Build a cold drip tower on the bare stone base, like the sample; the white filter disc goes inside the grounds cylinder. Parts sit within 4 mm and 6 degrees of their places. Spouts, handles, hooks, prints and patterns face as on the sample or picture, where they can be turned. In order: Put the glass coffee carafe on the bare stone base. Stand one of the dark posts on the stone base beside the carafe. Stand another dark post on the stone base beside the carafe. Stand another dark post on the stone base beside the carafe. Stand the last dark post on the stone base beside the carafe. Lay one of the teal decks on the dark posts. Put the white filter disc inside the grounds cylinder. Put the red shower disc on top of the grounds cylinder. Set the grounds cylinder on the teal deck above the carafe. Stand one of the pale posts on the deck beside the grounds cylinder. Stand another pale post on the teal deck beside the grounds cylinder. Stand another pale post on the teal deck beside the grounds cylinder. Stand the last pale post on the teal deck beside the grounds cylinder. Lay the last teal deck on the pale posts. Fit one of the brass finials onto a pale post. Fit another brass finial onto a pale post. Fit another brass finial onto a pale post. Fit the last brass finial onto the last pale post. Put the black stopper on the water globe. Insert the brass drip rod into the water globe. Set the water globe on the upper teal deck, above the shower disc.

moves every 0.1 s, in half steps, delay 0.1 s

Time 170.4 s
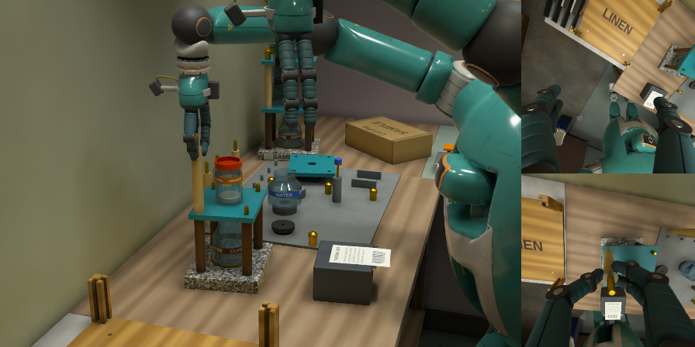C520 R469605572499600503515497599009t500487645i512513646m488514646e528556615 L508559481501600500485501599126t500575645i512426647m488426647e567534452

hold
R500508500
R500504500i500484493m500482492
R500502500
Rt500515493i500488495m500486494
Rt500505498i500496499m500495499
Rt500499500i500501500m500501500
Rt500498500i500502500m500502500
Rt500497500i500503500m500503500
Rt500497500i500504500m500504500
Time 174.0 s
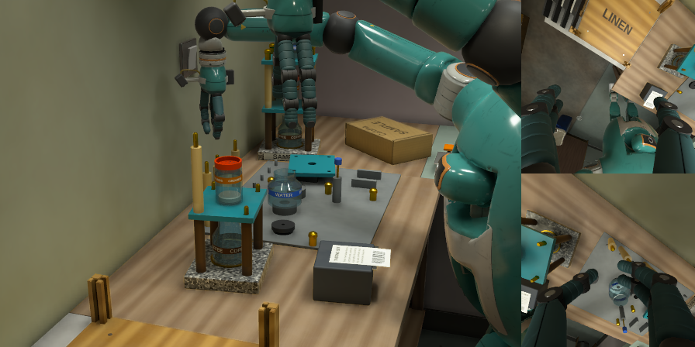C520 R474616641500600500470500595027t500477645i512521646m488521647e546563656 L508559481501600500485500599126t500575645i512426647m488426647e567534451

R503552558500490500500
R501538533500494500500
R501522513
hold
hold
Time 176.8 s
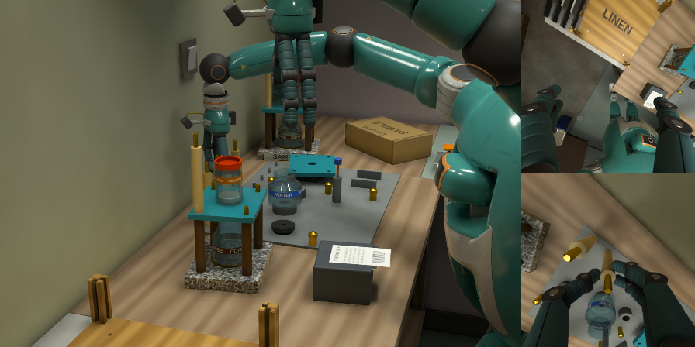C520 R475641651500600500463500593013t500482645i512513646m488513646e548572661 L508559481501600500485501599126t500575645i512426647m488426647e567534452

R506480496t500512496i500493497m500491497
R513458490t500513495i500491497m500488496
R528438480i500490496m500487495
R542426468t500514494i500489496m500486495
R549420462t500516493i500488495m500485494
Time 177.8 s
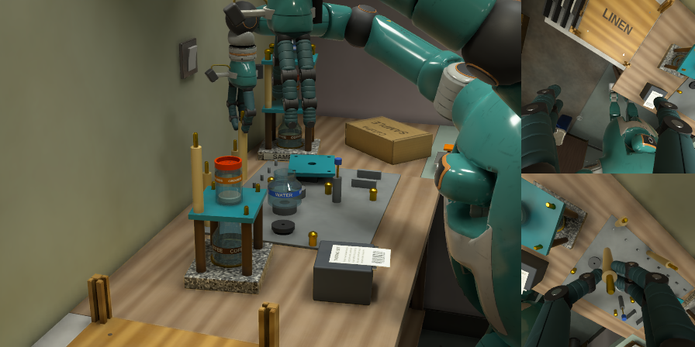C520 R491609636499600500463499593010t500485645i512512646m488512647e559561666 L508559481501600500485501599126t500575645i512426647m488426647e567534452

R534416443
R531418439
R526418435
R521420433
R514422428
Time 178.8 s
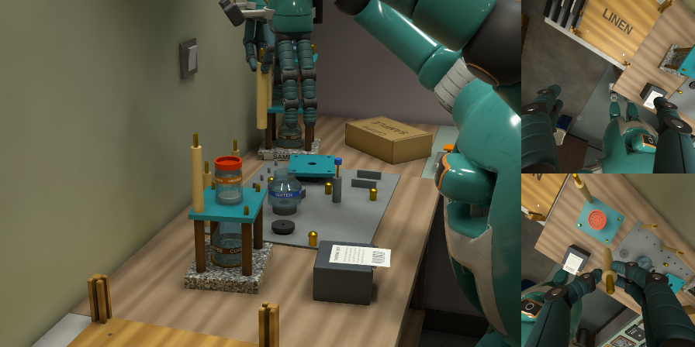C520 R500569597500600500463500593010t500485645i512512646m488512646e551540647 L508559481501600499485501599126t500575645i512426647m488426647e567534452

R471504411e468484427
R471532422
R472564438
R474584454
R482596470
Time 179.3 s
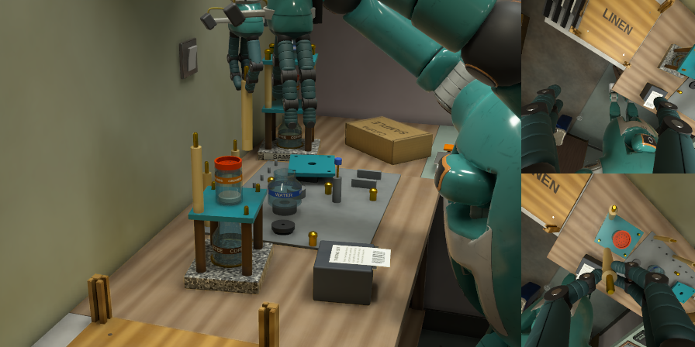C520 R493574577500600500463500593010t500485645i512512646m488512646e542537629 L508559481501600500485501599126t500575645i512426647m488426647e567534452

R488592482
R495572491e493518510
R499550497e496512509
R500524500e501504507
Re498506504
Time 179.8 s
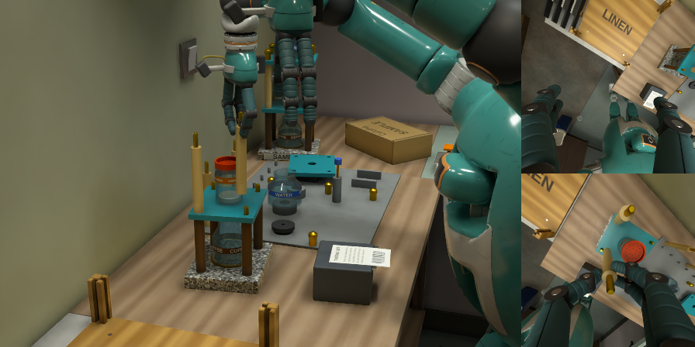C520 R490596573500600500463500593010t500485645i512512646m488512646e538544630 L508559481500600500485500599126t500575645i512426647m488426647e568534452

hold
hold
R508504486
R515508476
R513514480
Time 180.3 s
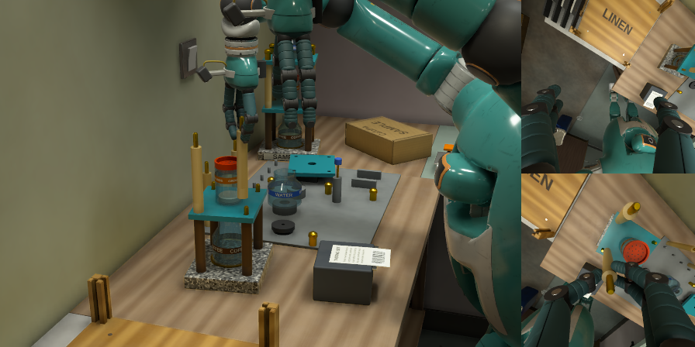C520 R491597571500600500463500593010t500485645i512512646m488512646e538544630 L508559481501600500485501599126t500575645i512426647m488426647e567534452

R507516490
R502516496
R500516500
R500514500
R500512500
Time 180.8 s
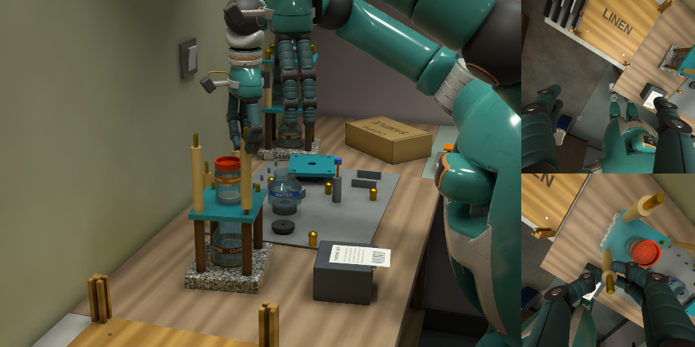C520 R492601569500600500463500593010t500485645i512512646m488512646e537546629 L508559481501600500485501599126t500575645i512426647m488426647e567534452

R500508500
hold
hold
R499510497503500499500
R500516496504500500500
R501518494504500500500
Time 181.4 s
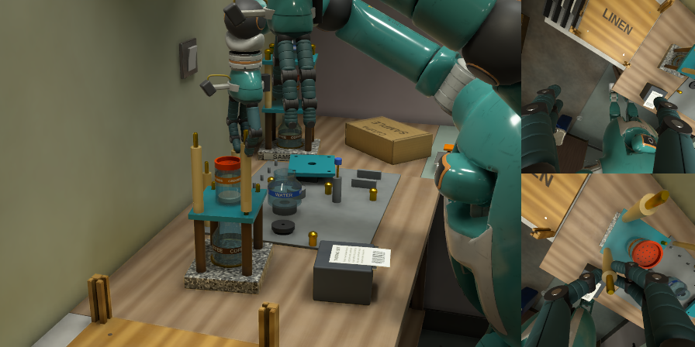C520 R492602569500600500463500593010t500485645i512512646m488512646e536546629 L508559481501600500485501599126t500575645i512426647m488426647e567534452

R500516496504500500500
R499512497
hold
hold
hold
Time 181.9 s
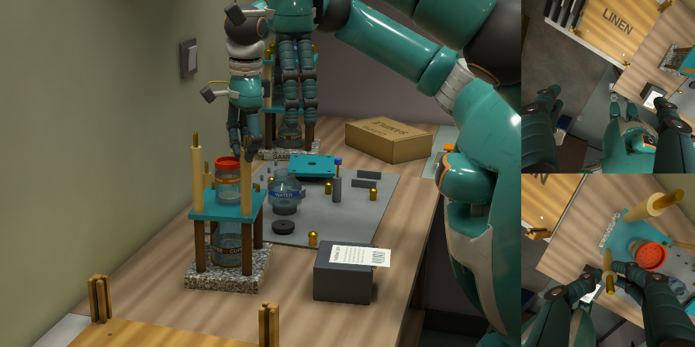C520 R492604568500600503463497593009t500486644i512512646m488512646e536547627 L508559481501600500485501599126t500575645i512426647m488426647e567534452

R500504500
R502502501t500514494i500490496m500487494
Rt500505499i500496499m500495499
R502502501t500499500i500501500m500501500
Rt500498500i500502500m500502500
R500502500t500497500i500503500m500503500
Rt500496500i500504500m500504500
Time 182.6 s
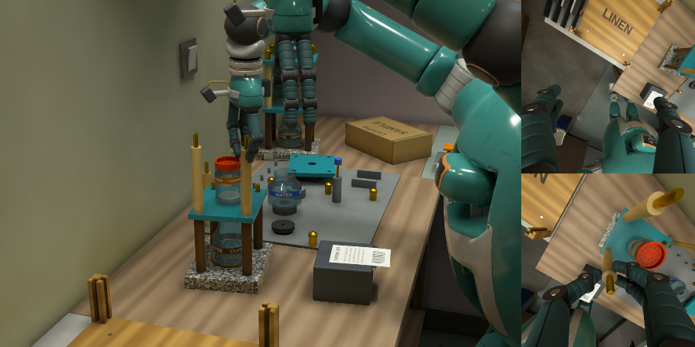C520 R493604568500600503463497593013t500484645i512514646m488514647e536547627 L508559481501600500485501599126t500575645i512426647m488426647e567534452

Rt500494500i500507500m500508500
Rt500496500i500506500m500506500
hold
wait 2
Ri500500501
hold
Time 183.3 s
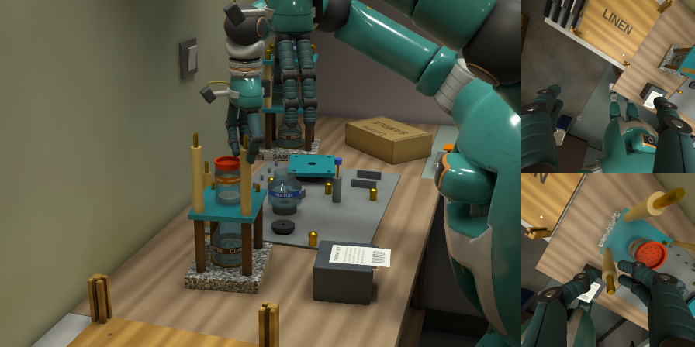C520 R493604568500600503463497593027t500478645i512522647m488522647e536547627 L508559481501600500485501599126t500575645i512426647m488426647e567534452

hold
R500480500
R500458500
R501440498
R501436503
R497444512
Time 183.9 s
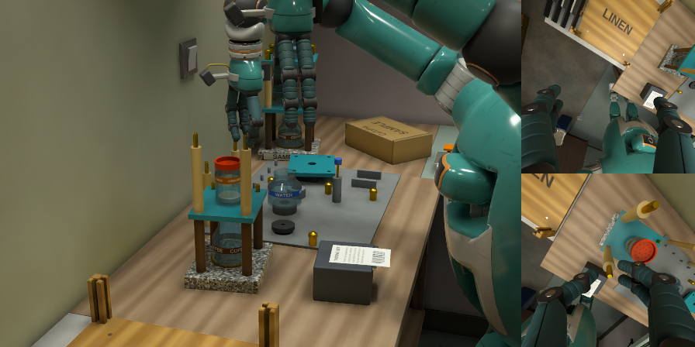C520 R493595568500600503463497593027t500478645i512521647m488522647e537544626 L508559481501600500485501599126t500575645i512426647m488426647e567534452

R491460526e511484505
R481484553e511498524
R473504578e511510544
R469522591e512520553
R467534595498500499500e511526555
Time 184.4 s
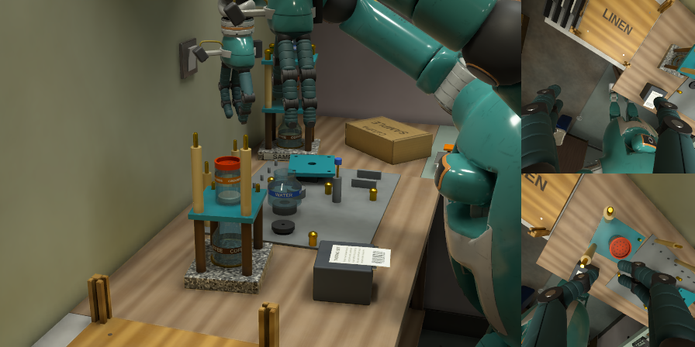C520 R488589581500600503463497593027t500478645i512521647m488522647e540542631 L508559481501600500485500599126t500575645i512426647m488426647e567534452

R467540595e512528553
R468546593e512526547
R467548590499500502500
R468548589
R470554589498500499500
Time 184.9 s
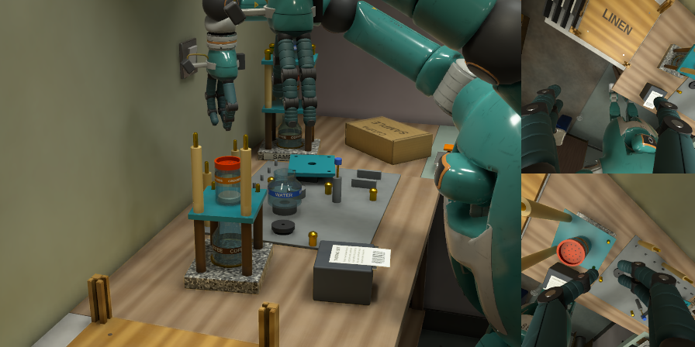C520 R480600606500600502463498593027t500478645i512521647m488522647e543549644 L508559481500600500485500599126t500575645i512426647m488426647e568534452

R471556588
R469558587
R470560583499500502500
R472560579
R475560572
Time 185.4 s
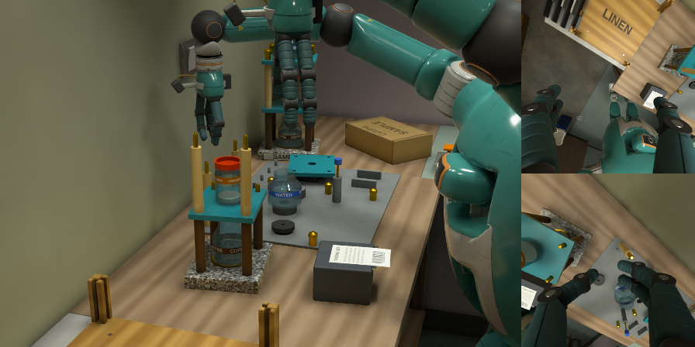C520 R472616630500600500463500593027t500478645i512521647m488522647e544558651 L508559481501600500485501599126t500575645i512426647m488426647e567534452

R482552551500500500500
R490540528e496512500
R495520511
hold
hold
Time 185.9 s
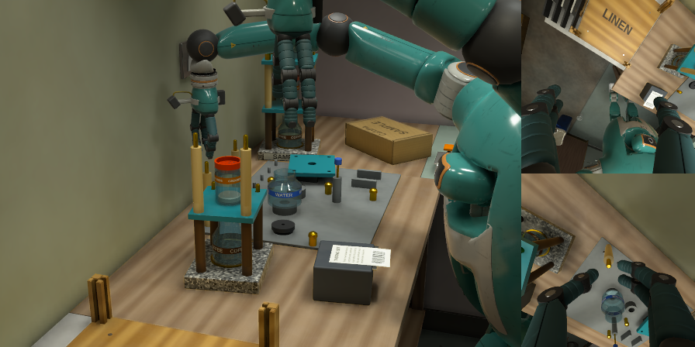C520 R469626639500600500463500593027t500478645i512521647m488522647e543563653 L508559481501600500485501599126t500575645i512426647m488426647e567534452

hold
R498518499
R499538497
R501554498
R500556500
R500550500
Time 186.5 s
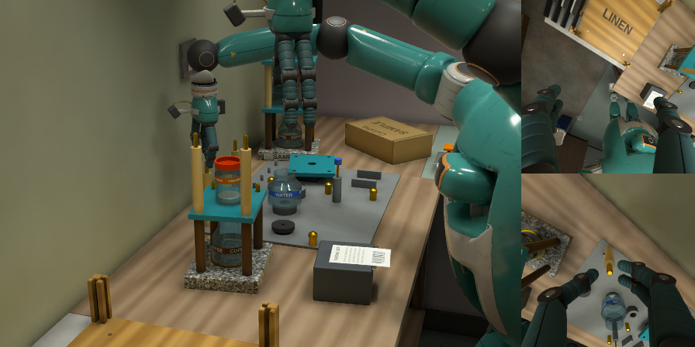C520 R469633639500600500463500593027t500478645i512521647m488522647e542566653 L508559481501600500485501599126t500575645i512426647m488426647e567534452

R500538500
R500520500
R500508500
hold
hold
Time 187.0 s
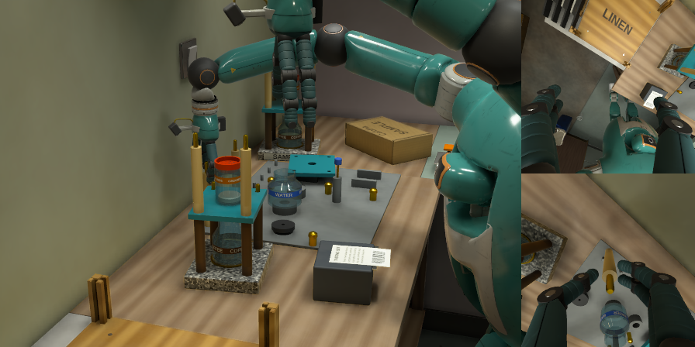C520 R469642639500600500463500593027t500478645i512521647m488522647e541569653 L508559481501600500485501599126t500575645i512426647m488426647e567534452

Rt500503501i500495500m500496500
Rt500504501i500494500m500495500
Rt500504500i500494499m500495500
Rt500506500i500494500m500495500
Rt500506500i500494500m500495500
Rt500505500i500495500m500495500
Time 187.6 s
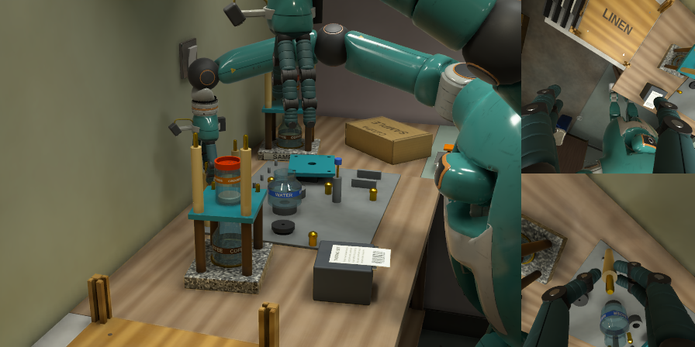C520 R469642639500600500463500593016t500482646i512515647m488517647e541569653 L508559481501600500485501599126t500575645i512426647m488426647e567534452

Rt500501500i500498500m500499500
Rt500509496i500493497m500494498
Rt500517492i500487494m500488495
Rt500522489i500483492m500484493
R500496500m500484493
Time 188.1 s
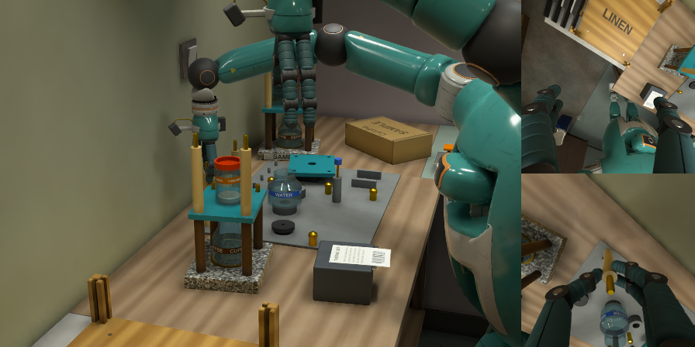C520 R469642639500600500463500593010t500486645i512512647m488514647e541569653 L508559481501600500485501599126t500575645i512426647m488426647e567534452

R501476498i500483493m500484493
R502452494
R505428478
R506410461
R508404447e503458484
